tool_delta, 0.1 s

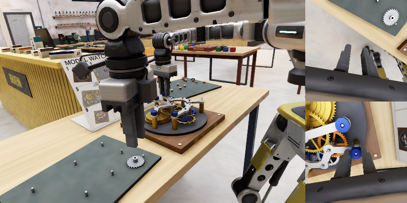R 32 267 804, 0 100 0, -65 0 76, 21. L -47 196 334, 0 100 0, 39 0 92, 22. Base. Camera 363, -3 36 93, 100 7 0

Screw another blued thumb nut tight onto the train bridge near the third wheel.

R500500500500500522479 L500500500500500500500 B500500500
